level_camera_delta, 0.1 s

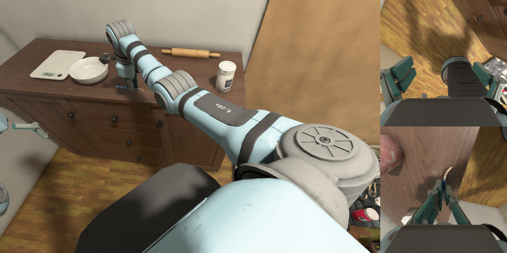R -235 448 509, -20 96 19, -3 19 -98, 5. L -494 432 219, 0 100 0, 79 0 61, 120. Camera 496, 0 82 57, 100 0 0

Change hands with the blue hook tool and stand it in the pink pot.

R503497502500500500495 L500500500
